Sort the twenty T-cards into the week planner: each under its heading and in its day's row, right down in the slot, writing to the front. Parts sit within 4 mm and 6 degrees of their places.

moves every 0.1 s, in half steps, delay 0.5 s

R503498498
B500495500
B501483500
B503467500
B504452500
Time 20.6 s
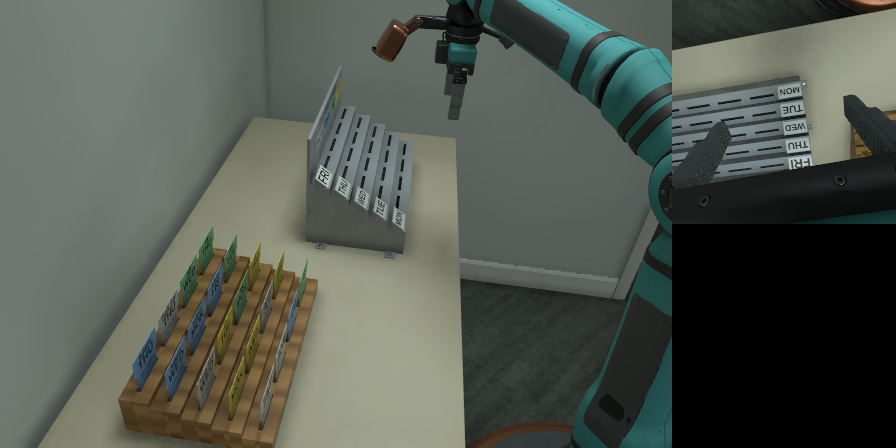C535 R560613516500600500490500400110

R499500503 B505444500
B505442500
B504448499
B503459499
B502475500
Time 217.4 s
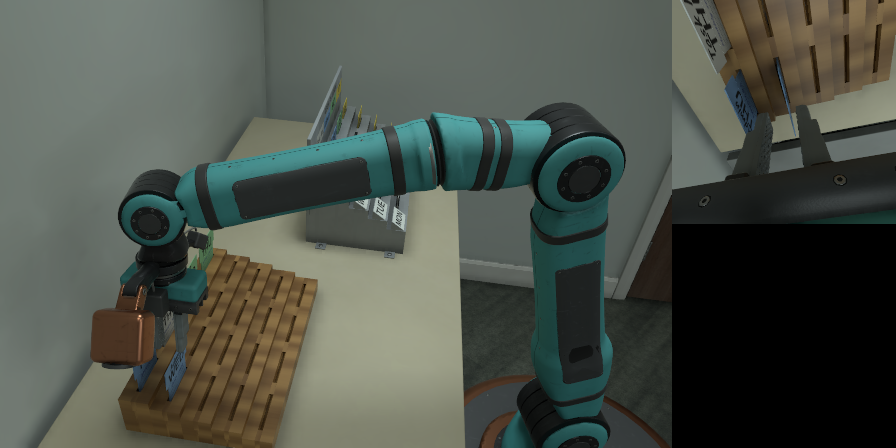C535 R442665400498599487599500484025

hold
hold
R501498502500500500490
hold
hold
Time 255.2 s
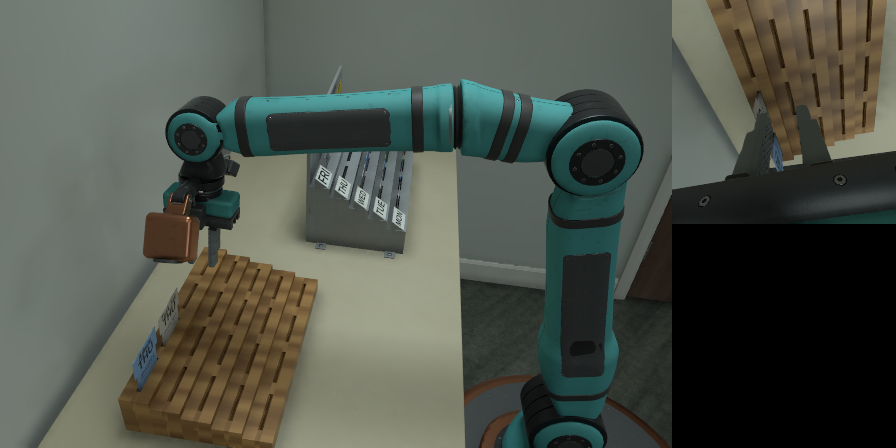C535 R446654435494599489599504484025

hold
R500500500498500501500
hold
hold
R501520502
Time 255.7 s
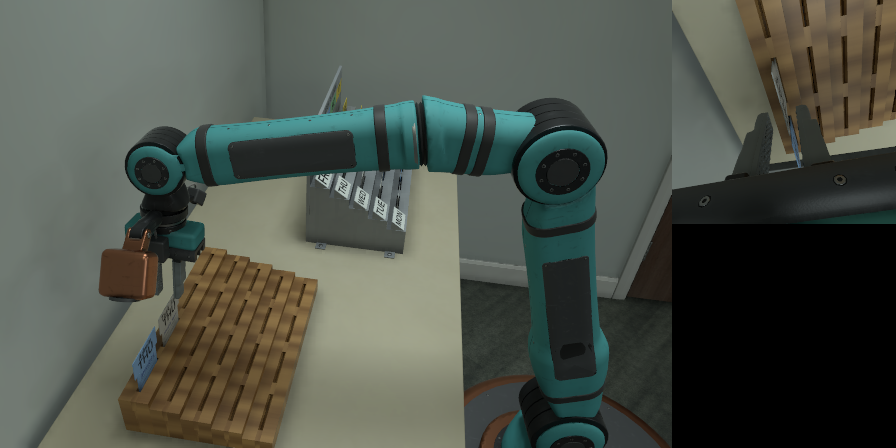C535 R435661425494599489599504484025

R501540504
R501552504
R499546503
R500528500
R502512499
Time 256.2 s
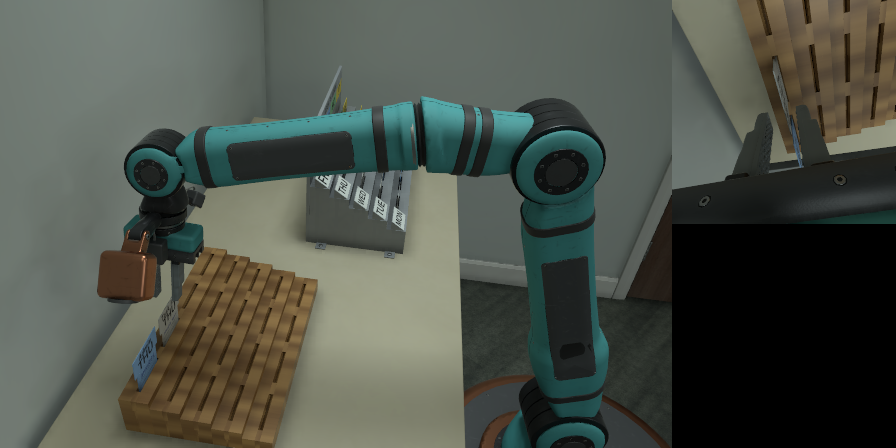C535 R435661424493599488599505484025

hold
R503498501501500502490
hold
hold
hold
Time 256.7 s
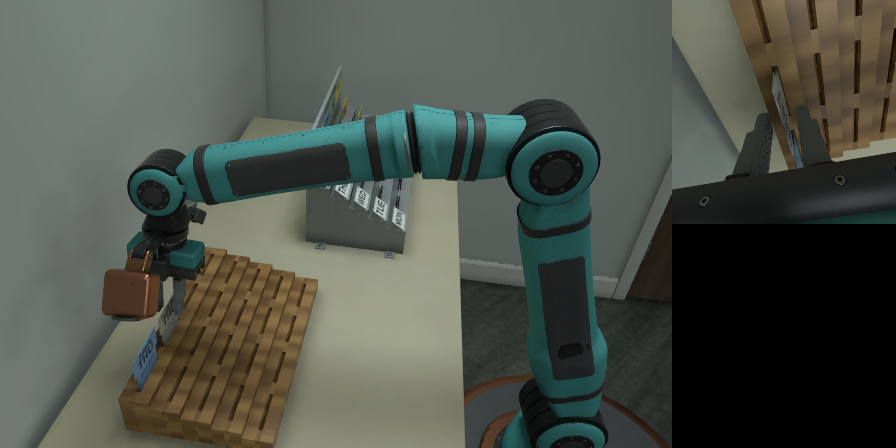C535 R434670425493599488599505484025

R502498499500500500486
hold
hold
hold
hold
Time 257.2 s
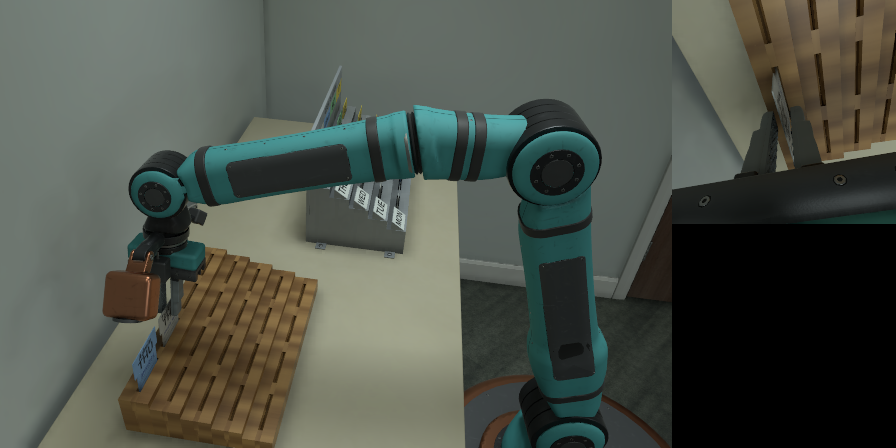C535 R434671425493599488599505484015

R503498501
R502498503
hold
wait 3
R502478499
R503458501
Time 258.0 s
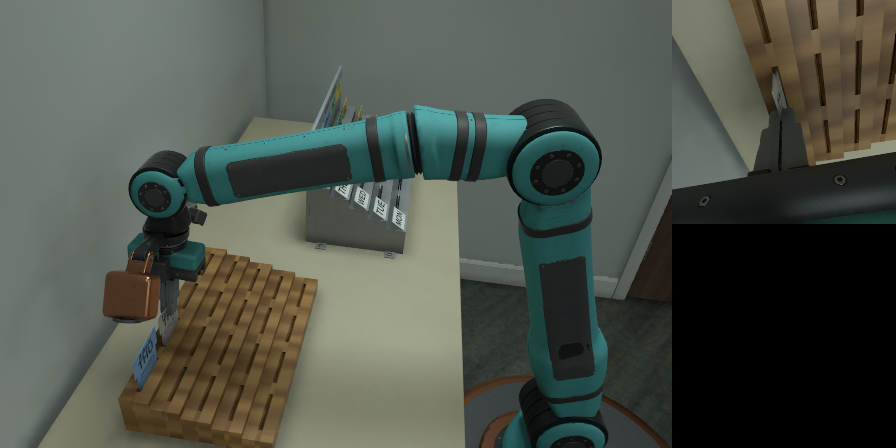C535 R434671425493599488599505484000

R508434505
R512424511
R525420524
R540420539
R555424555499500498500
R567426566
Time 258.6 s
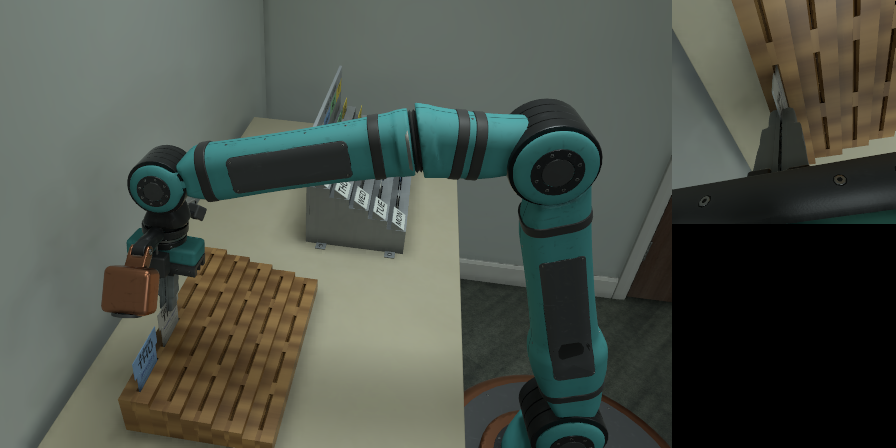C535 R435667425493599488599505484000

R575432578
R582434585
R587440593
R591444598
R592452605
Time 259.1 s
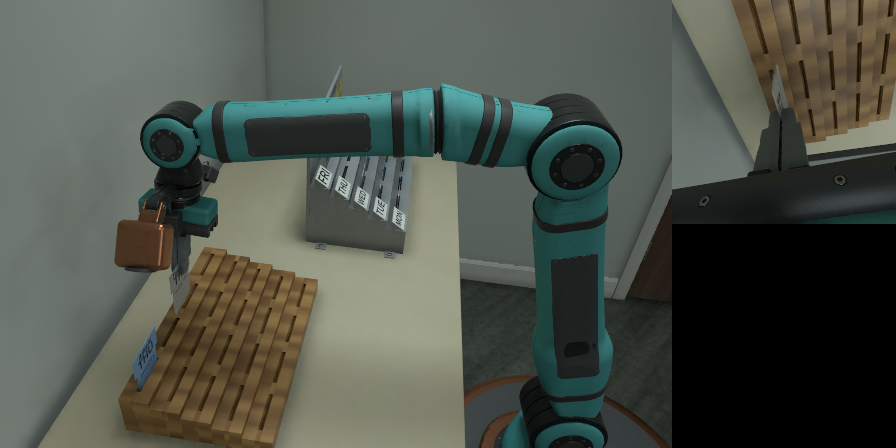C535 R441651432493599488599505484000

R593456606501500497500
R594462611
R590468613
R588474617
R588478620
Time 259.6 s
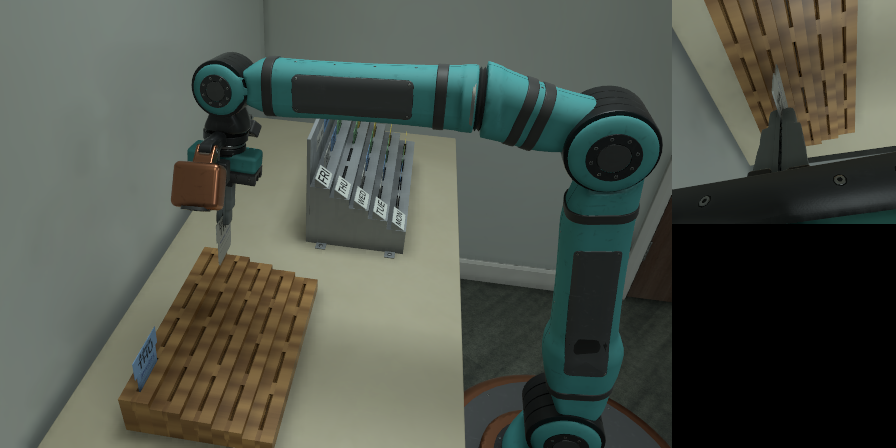C535 R458639450493599487599505484000

R584482622501500497500
R584486624
R579492625
R577496629
R573500629
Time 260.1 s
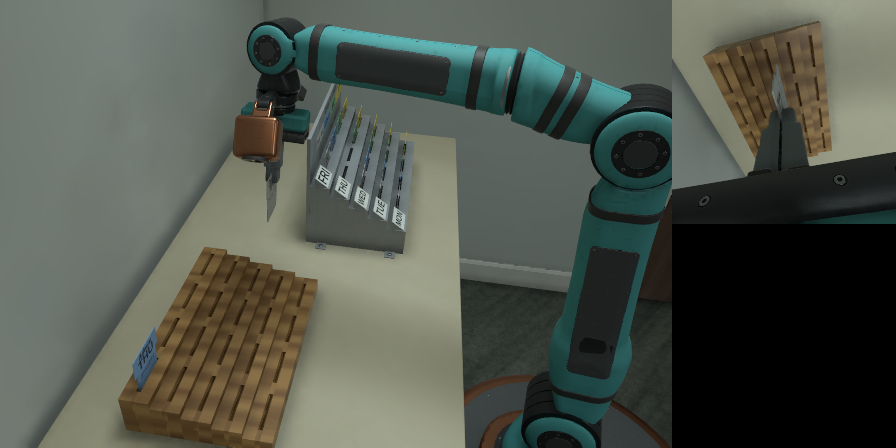C535 R476632473494599487599504484000

R571506630502502496500
R568512633
R563516633
R558522629
R552530624
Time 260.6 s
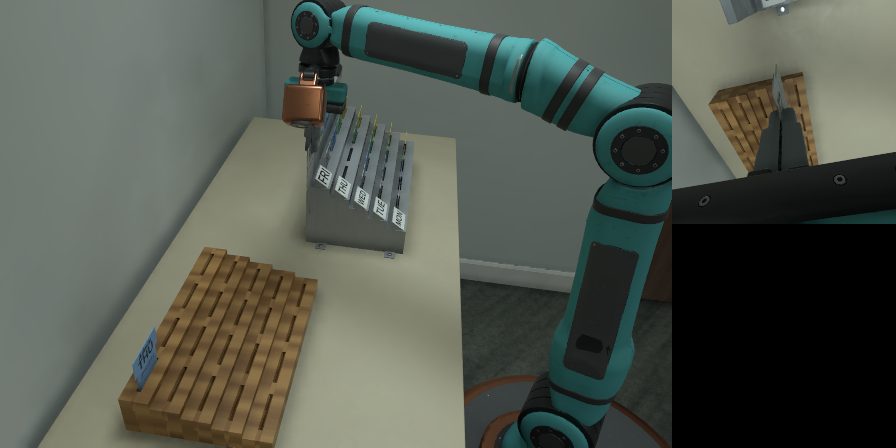C535 R493630499494599486599503484000

R544538612
R535544597
R523548576
R512552552
R502552525
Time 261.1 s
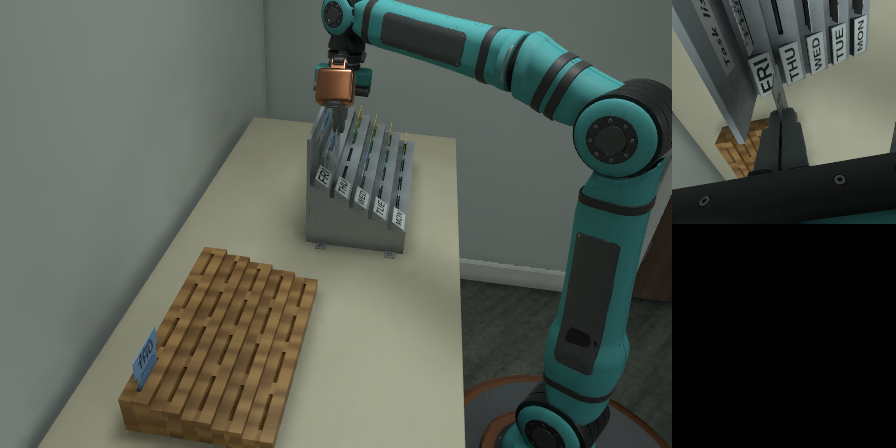C535 R506633526496599487599502484000

R495548503
R496532493
hold
hold
hold
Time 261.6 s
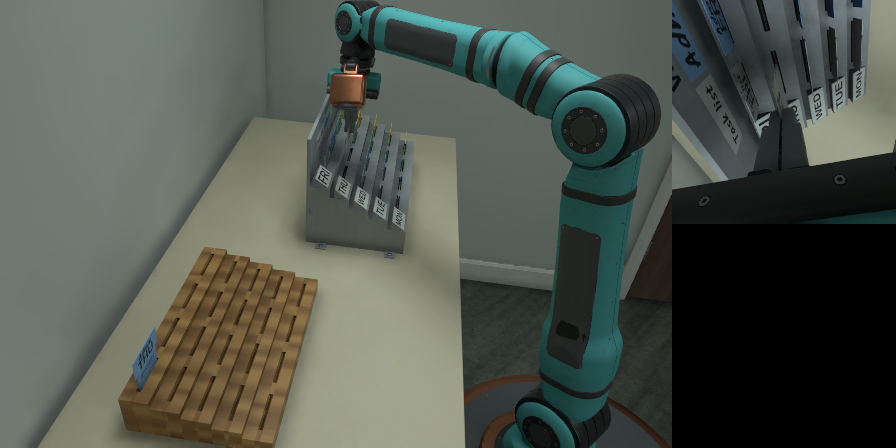C535 R512643543496599487599502484000

R501498497
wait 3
R502496496
hold
hold
R501506497
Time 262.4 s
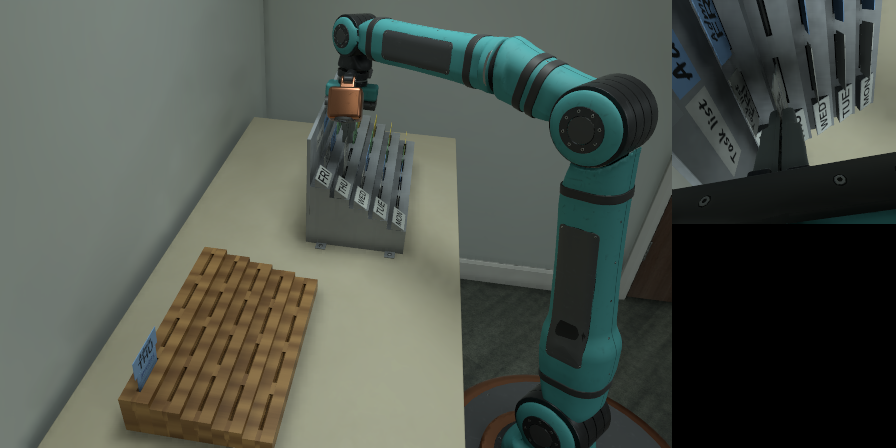C535 R511649543496599487599502484000

R501516497
R501522497
R502524499
R502534499
R502546499
R501556497
R501554497
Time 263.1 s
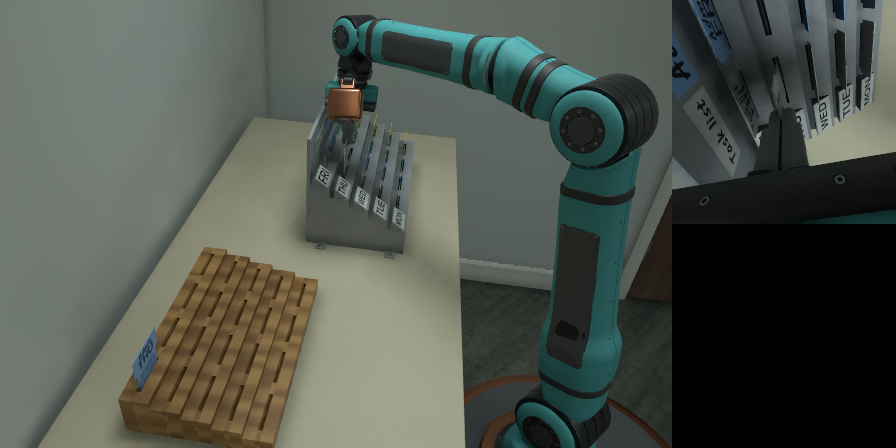C535 R511650543496599487599502484000

R501544497
R502532499
hold
hold
hold
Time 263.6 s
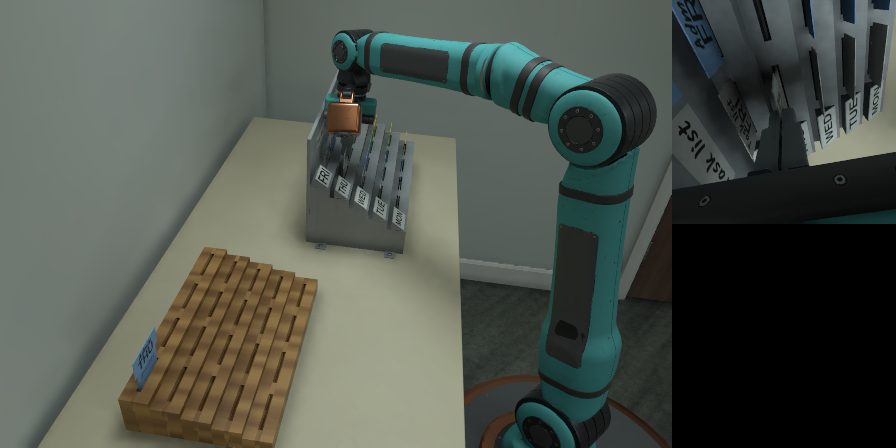C535 R510658543496599487599502484000

R501498497
hold
hold
R502496499500500500510
R502496499500500500508
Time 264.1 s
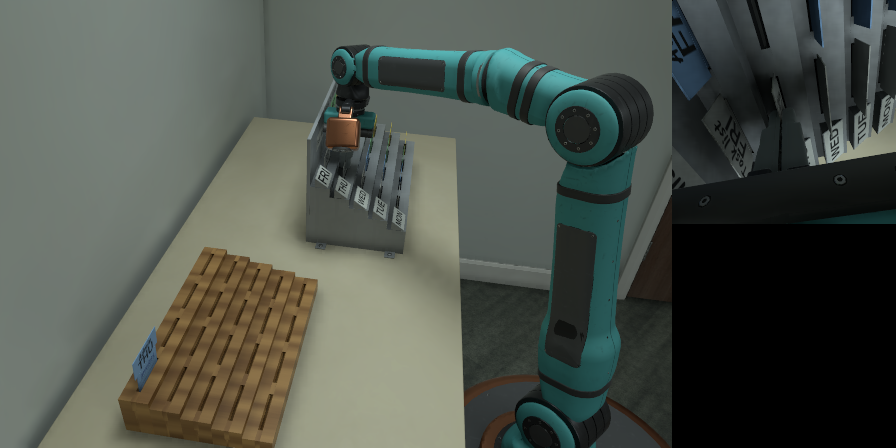C535 R510665543496599487599502484000

hold
hold
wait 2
R502472499
R503448493
R505428475
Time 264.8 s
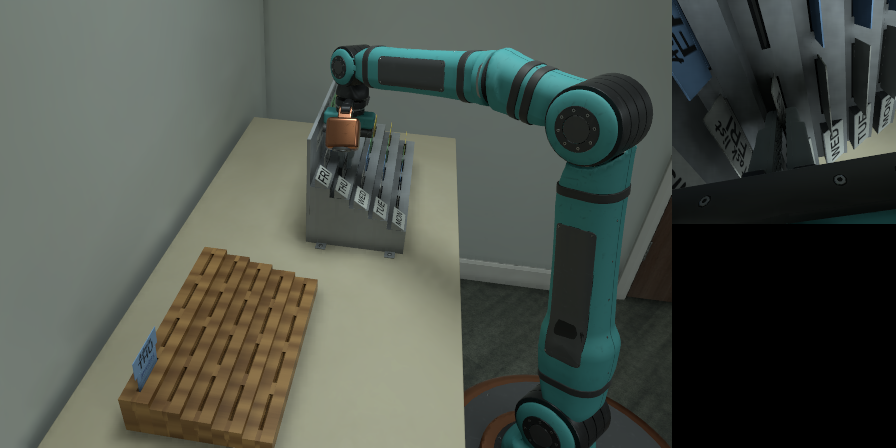C535 R510665543496599487599502484007

R508426447
R502434415
R493442390
R476458372
R462470365
R452484361
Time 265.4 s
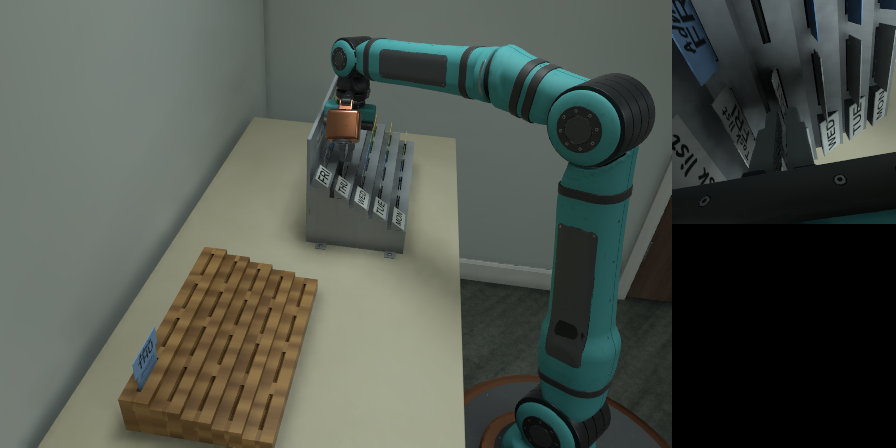C535 R510659542496599487599502484007

R444490362
R440496365499498503500
R436500365
R432504367
R430506367
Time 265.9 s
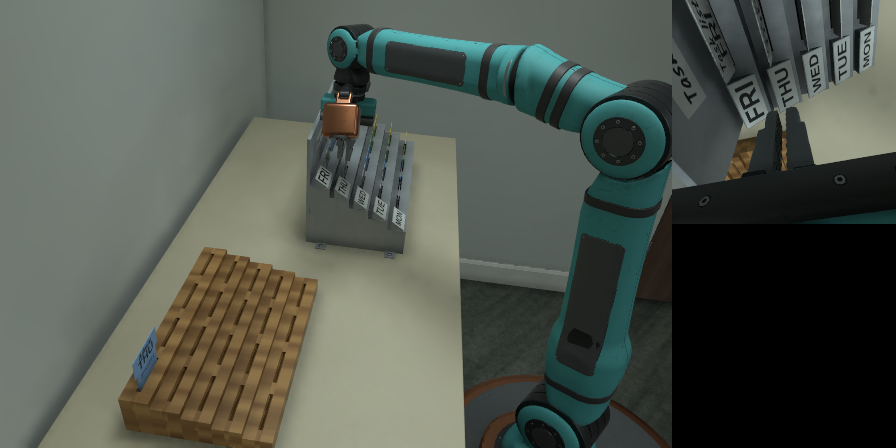C535 R508648521496599488599502483007

R428506368
R425506370499500503500
R423504371
R421504372498500504500
R419502372
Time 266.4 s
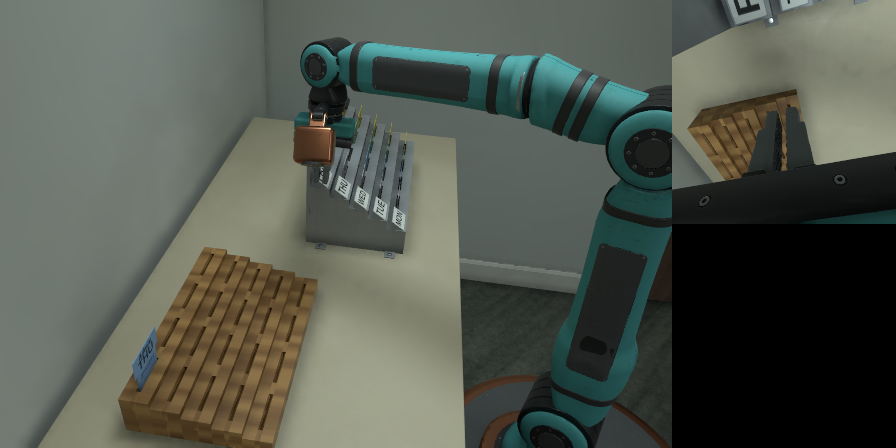C535 R496648497496599488599502484007

R417502373
R415502374
R415504377499500503518
R413504378
R411506379
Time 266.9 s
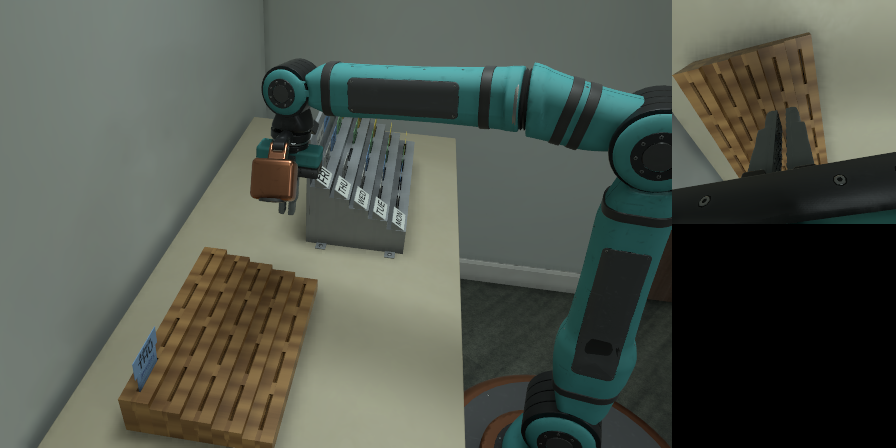C535 R479649468495599489599503484007

R410508380
R410512380
R412516380
R413522382499500503500
R417530392
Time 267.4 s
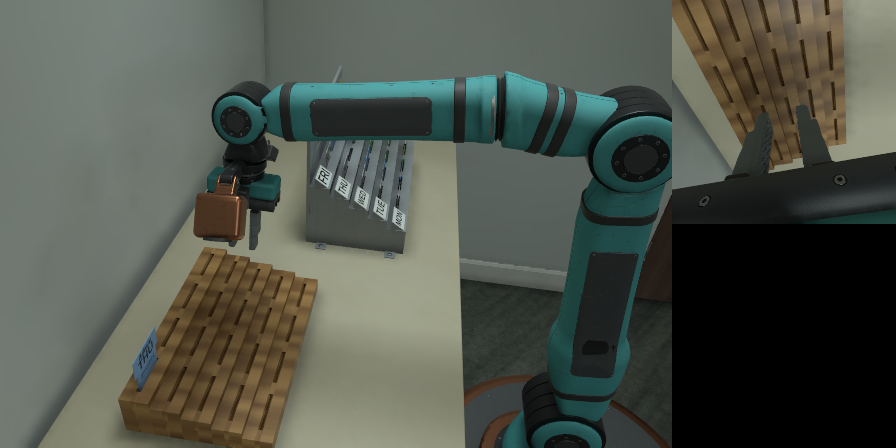C535 R462650442494599489599504484025

R427536402
R439540421
R453542440
R474530464
R489516483
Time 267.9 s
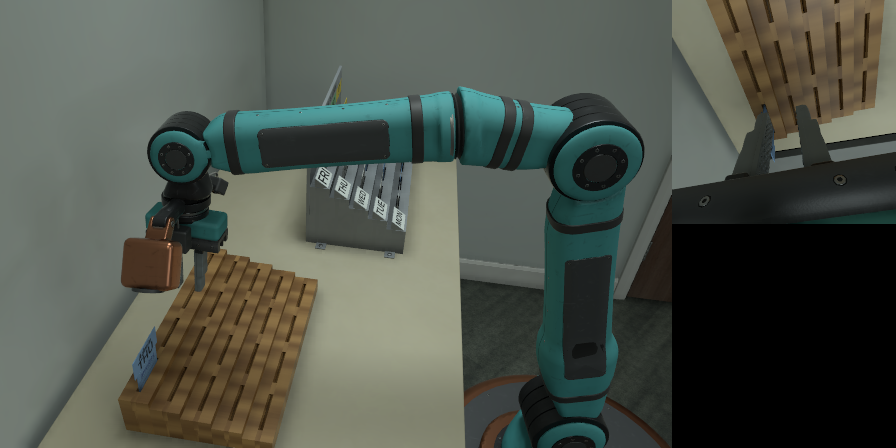C535 R444653418494599489599504484025

hold
R500498500498500501500
R501498502
hold
R501508502
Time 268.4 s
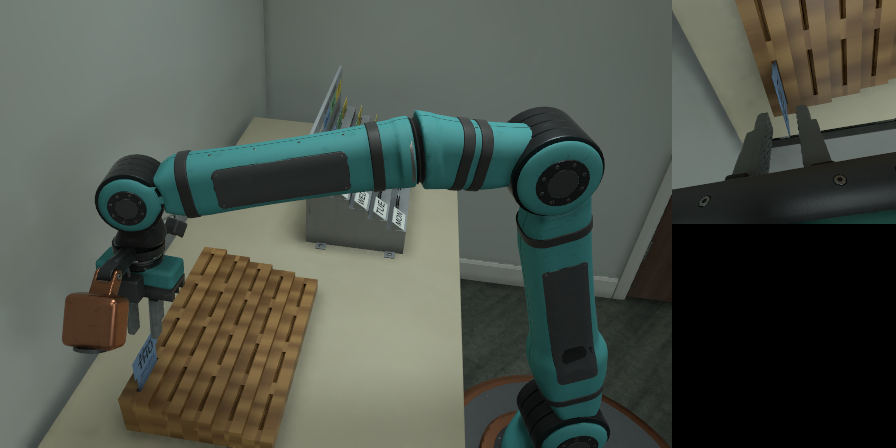C535 R432660403494599489599505484025

R501528502
R499546503
R499550503
R499536503
R501520502
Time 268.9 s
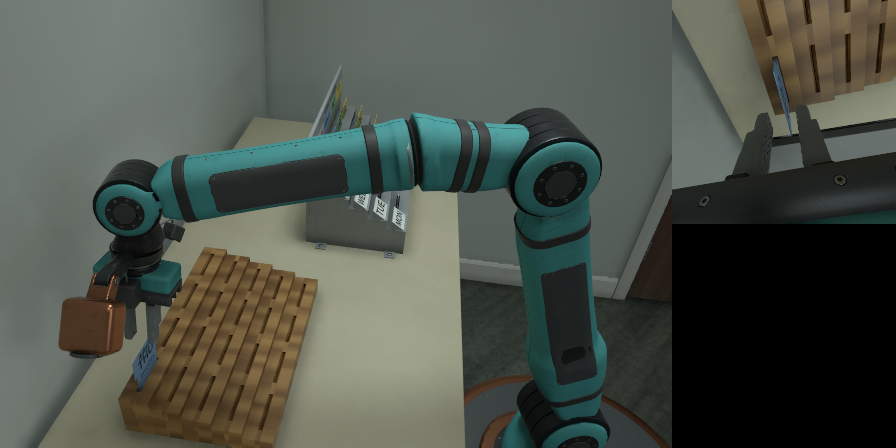C535 R431662401493599488599505484025

hold
hold
R503496501500500500490
hold
hold
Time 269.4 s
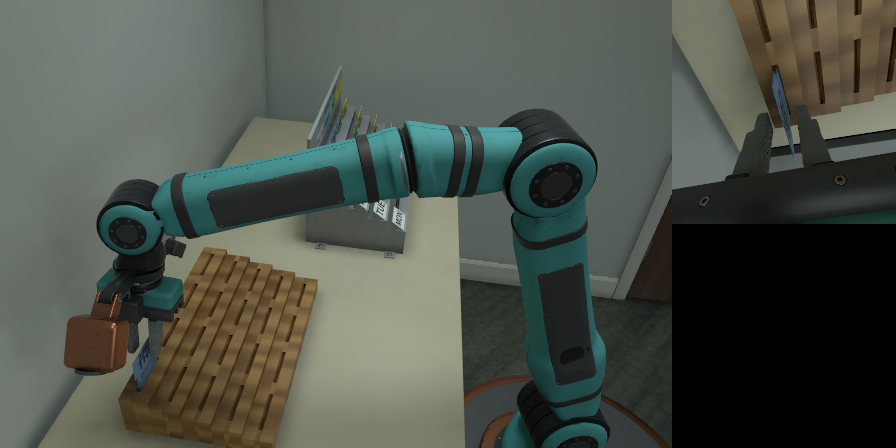C535 R431670402493599488599505484025

hold
R501498502500500500486
hold
hold
hold
hold
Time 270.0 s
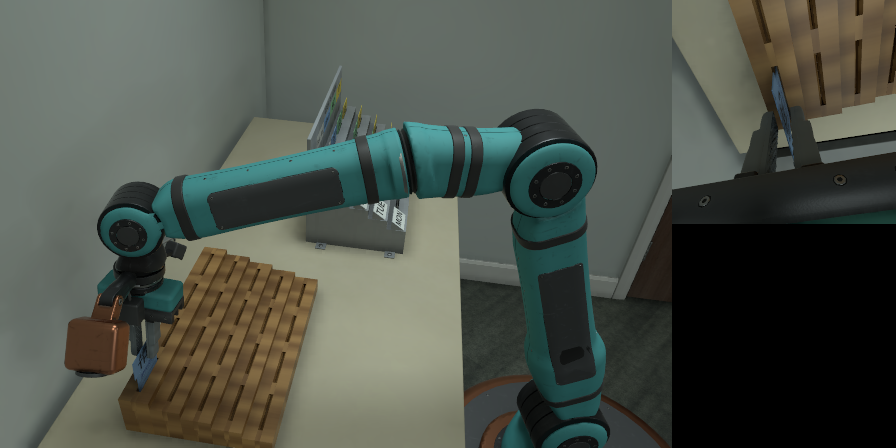C535 R431670402493599488599505484015

hold
R502472499
R504444502
R514418517
R530408538
R546410563
R561414582
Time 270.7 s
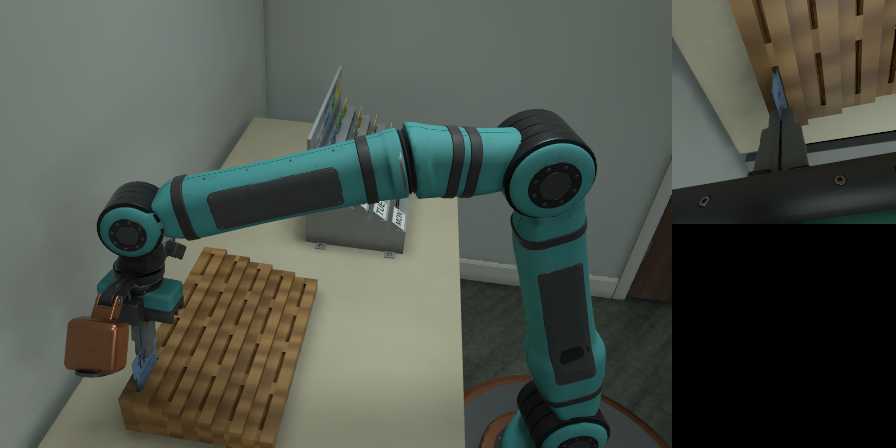C535 R431670402493599488599505484000

R572422596
R578430604
R581440609
R582446614
R581454617
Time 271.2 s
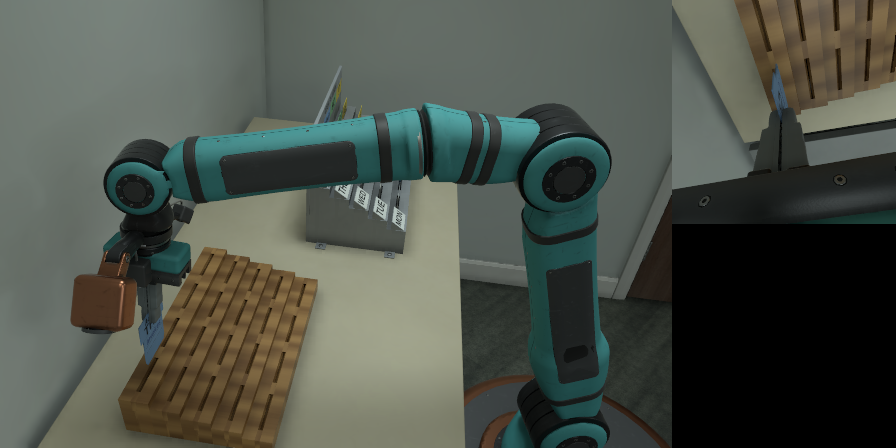C535 R435655408493599488599505484000

R580460619501500497500
R582466621
R580470622
R579472625
R578476626
